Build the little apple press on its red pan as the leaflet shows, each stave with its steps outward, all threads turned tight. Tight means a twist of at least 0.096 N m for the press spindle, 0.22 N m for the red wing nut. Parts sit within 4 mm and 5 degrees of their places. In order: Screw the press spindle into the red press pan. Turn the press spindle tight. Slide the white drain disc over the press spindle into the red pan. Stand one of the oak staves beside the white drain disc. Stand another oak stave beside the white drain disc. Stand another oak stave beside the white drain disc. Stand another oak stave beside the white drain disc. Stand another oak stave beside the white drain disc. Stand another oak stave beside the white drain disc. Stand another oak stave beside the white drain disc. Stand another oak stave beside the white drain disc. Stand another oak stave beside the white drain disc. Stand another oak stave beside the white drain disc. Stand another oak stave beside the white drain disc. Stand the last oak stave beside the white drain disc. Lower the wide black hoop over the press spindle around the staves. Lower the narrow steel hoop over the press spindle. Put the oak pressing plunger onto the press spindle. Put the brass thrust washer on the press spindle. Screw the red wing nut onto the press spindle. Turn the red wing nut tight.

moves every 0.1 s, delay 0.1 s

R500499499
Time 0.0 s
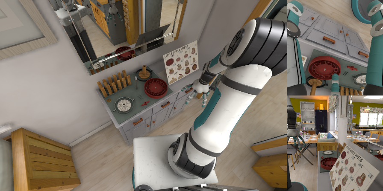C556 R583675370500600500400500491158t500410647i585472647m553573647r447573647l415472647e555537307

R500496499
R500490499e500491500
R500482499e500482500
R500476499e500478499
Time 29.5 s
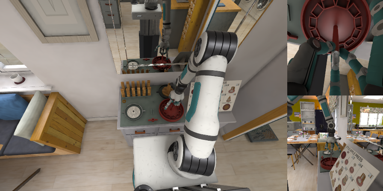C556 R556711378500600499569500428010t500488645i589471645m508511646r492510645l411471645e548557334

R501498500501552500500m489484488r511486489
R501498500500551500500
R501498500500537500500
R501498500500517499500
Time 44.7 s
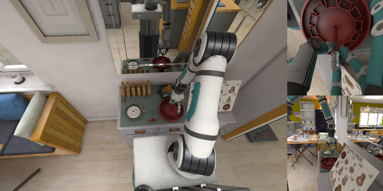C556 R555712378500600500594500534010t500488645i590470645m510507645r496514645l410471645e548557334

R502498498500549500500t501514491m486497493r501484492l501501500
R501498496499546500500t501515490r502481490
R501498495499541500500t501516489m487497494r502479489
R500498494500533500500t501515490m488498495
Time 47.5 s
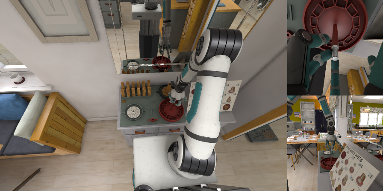C556 R556703378500600500582500443084t500470647i610464630m553572647r482525646l489496639e547550327

R499472499500499500500m508511492l512504490
R488488498500495500500m507509492l511504489
R476504498501488499500m507510491l510504488
R470511498502473498500m507510491l510503488
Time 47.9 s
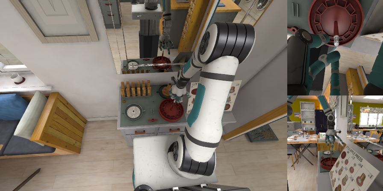C556 R552695378500600501585500447095t500470647i610464630m562586638r482525646l505502626e543546324

R471511497504459496500m505508493l509503487
R474510497504453495500l508502487
R477508496504452494500l507502487
R479508497503453493500l506502487
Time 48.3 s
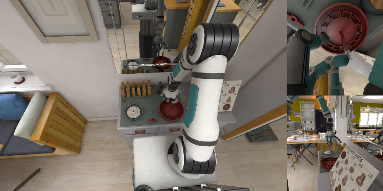C556 R540700377505600507600495507103t500470647i610464630m568595630r482525646l516505610e536547325

R480507498503454493500m501500499l504501489
R482507498502456492500l502501491
R484506497502458491500l500500493
R485506497501461491500
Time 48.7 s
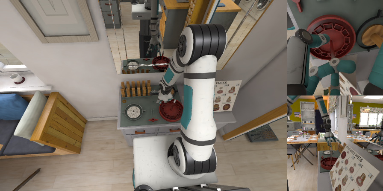C556 R531703377509598516570483569102t500470647i610464630m569594630r482525646l520507597e530548326

R487505498500464491500l500500497
R488505498500464491500
R487505498500462490500l500500499
R486505498500459488500
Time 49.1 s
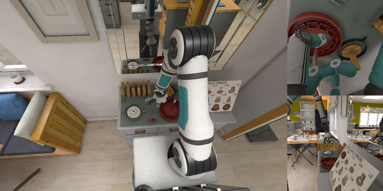C556 R525706376512597522519476595102t500470647i610464630m569594630r482525646l520507593e524550327

R485505498500457486500
R485505498499456484500
R485506498498456483500
R485506498498456483500
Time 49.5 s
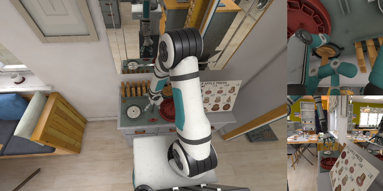C556 R518709376516594530451481585102t500470647i610464630m569594630r482525646l520507593e516553328

R485505499497456482500
R485505498497456481500
R485506498496457480500
R485506497496458479500
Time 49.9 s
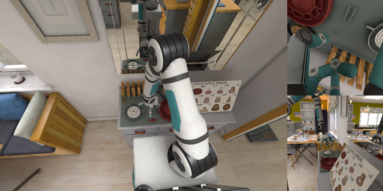C556 R511711376520590538406506534102t500470647i610464630m569594630r482525646l520507593e508557328

R485506498496458478500
R485505498495459477500
R485506498494460476500
R484506498494460475500
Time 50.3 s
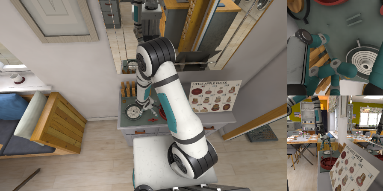C556 R504714375524586545413539471102t500470647i610464630m569594630r482525646l520507593e500562328

R484506497494460474500
R484506497493460473500
R484506498492461473500
R484506498492462472500
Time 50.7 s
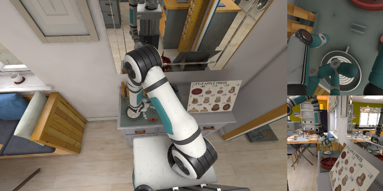C556 R496717375528581552467559427102t500470647i610464630m569594630r482525646l520507593e491567326

R483507498492463471500
R482507498491464471500
R482507497491464470500
R481508497491465469500
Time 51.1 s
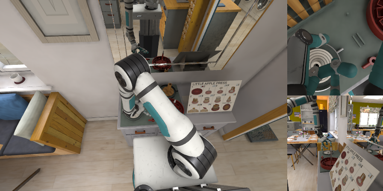C556 R488720375531575559537547420102t500470647i610464630m569594630r482525646l520507593e482574324

R479509498490466468500
R478510498489466467500
R476513497489467467500
R475516497490469468500
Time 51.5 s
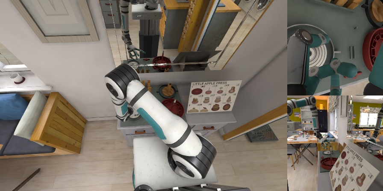C556 R479725374535568565586504450102t500470647i610464630m569594630r482525646l520507593e473584320

R481519498493480478500
R490520498497492491500
R497512499
R500503500
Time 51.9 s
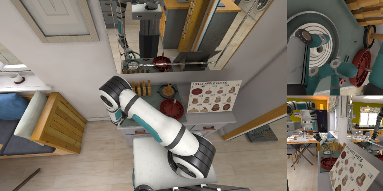C556 R472733374536564568593476473102t500470647i610464630m569594630r482525646l520507593e468594318

R501499499
hold
hold
hold
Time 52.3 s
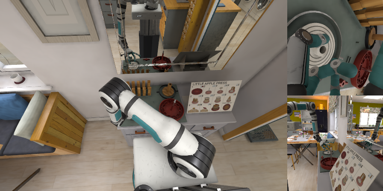C556 R471734374536564568593477473102t500470647i610464630m569594630r482525646l520507593e468594318

R501507498
R502515497
R501517498
R501514499
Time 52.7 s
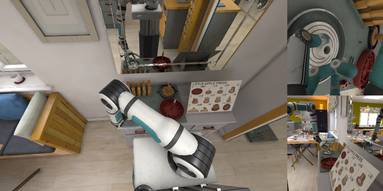C556 R471739373536564568593476473102t500470647i610464630m569594630r482525646l520507593e467599318

R501510499
R501505499
R501501499
hold
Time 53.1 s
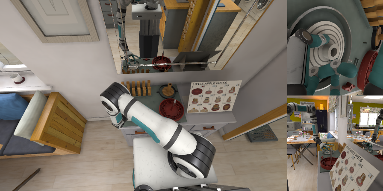C556 R471742373536564568593477473102t500470647i610464630m569594630r482525646l520507593e466602319

hold
Rt500510500r504494501
hold
Rr505494500
Rr504495499
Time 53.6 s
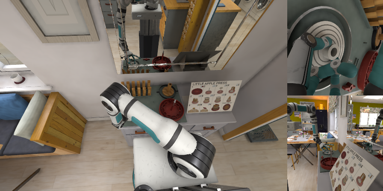C556 R471742373536564568593477473092t500478647i610464630m569594630r485520648l520507593e466602319

Rt500502499r505494498
Rt500504499r506492497
Rt500505498r507491496
Rt500507498r507490496
Rt500508497r507489494
Rt500509496r507488493
hold
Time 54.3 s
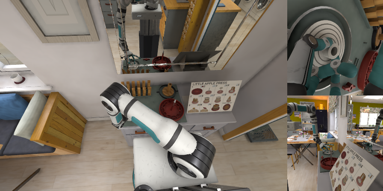C556 R471742373536564568593477473090t500479647i610464630m569594630r488518648l520507593e466602319

hold
R501490499
R501480499
R502467499499502500500
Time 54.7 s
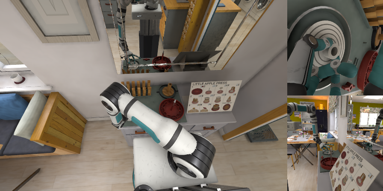C556 R471739373536564568593477473090t500479647i610464630m569594630r488518647l520507593e467598318

R504458500499505501500
R510456500499507501500
R519458501499508501500
R529463502499509501500
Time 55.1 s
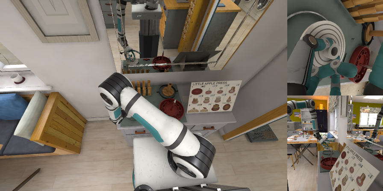C556 R474722373540566564591478466090t500479647i610464630m569594630r489518647l520507593e473580317

R538468502498510501500
R547473503498512501500
R554476503499514500500
R556477503499515500500
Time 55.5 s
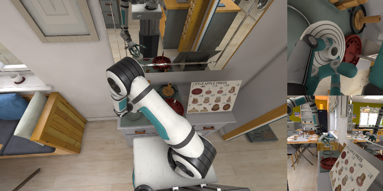C556 R492709375548569555585478452090t500479647i610464630m569594630r489518647l520507593e485567321

R556477503500516500500
R557477503500516499500
R557478503500515498500
R556478504501514498500
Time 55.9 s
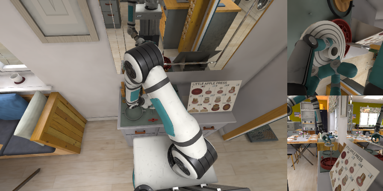C556 R517700376560569541572478434090t500479647i610464630m569594630r489518647l520507593e500558325

R557477504502513497500
R557478503502512497500
R555480503501510497500
R548487502501508498500
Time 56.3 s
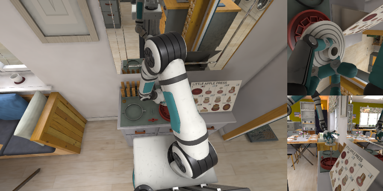C556 R542690377569566530557477421090t500479647i610464630m569594630r489518647l520507593e515552327

R538495501501505498500
R522506501501502498500
R508513500
R502510499
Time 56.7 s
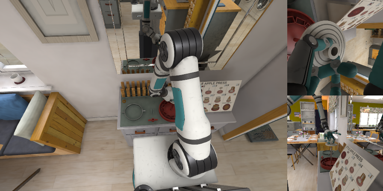C556 R556690378572564526551477417090t500479647i610464630m569594630r489518647l520507593e519554330

hold
hold
R501499499
hold
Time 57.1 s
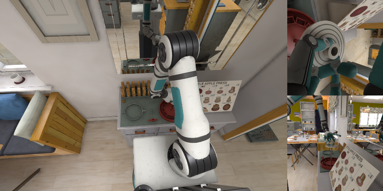C556 R556692378572564527551477417090t500479647i610464630m569594630r489518647l520507593e519555331

R500501498502500502500
R500503496504500503500
R501506496
R501509498
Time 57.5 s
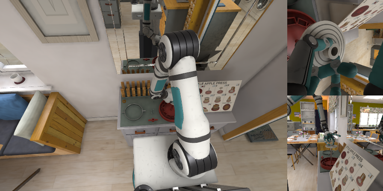C556 R556693377571565529552481417090t500479647i610464630m569594630r489518647l520507593e519556331

R501514500
R501518499
R501518499
R500515499
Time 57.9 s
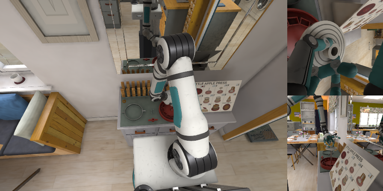C556 R556700377571565529552481417090t500479647i610464630m569594630r489518647l520507593e518562336

R501511499
R501508498
R501504499
R501501499
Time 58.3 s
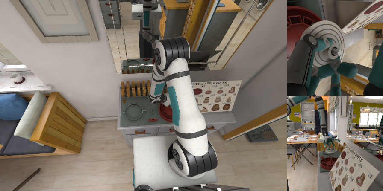C556 R555705377571565529552481417090t500479647i610464630m569594630r489518647l520507593e517565339

hold
hold
R501509499
R501520499
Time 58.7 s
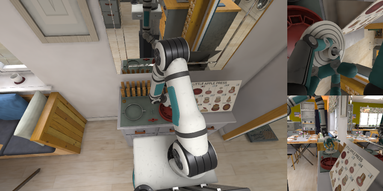C556 R555707377570565529552481417090t500479647i610464630m569594630r489518647l520507593e517567340

R501531500
R501540500
R501543499
R501541498
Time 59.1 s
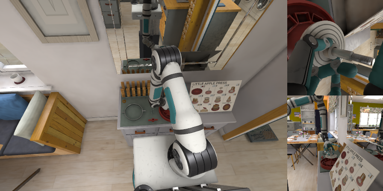C556 R556724377571565528551480416090t500479647i610464630m569594630r489518647l520507593e515582347

R501534498
R501527498
R500519499
R500512499
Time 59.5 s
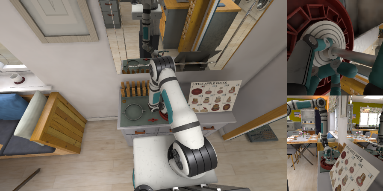C556 R556737377571565529552481417090t500479647i610464630m569594630r489518647l520507593e514595351

R501505500
R501502499
hold
hold
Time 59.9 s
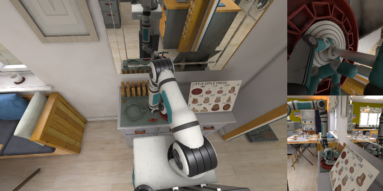C556 R555739377571565529552481417090t500479647i610464630m569594630r489518647l520507593e514597351

hold
Rt500490497r496506499
hold
Rt500491497r496506499
Rt500489501r494507500
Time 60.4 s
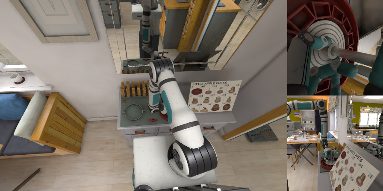C556 R555739377570565529552481417098t500471644i610464630m569594630r486522646l520507593e514596351

Rt500494502r494506500
Rt500497502r495504501
Rt500501501
Rr499500500
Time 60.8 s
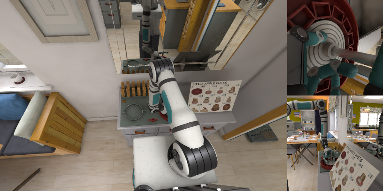C556 R555739377570565529552481417108t500465646i610464630m569594630r480529647l520507593e514596351

hold
hold
R495487497
R488473494
R484463492
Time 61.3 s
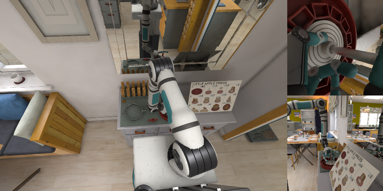C556 R552733376570565529552481417108t500465646i610464630m569594630r480528646l520507593e511591349

R485458492
R488454493
R491454494
R494460496
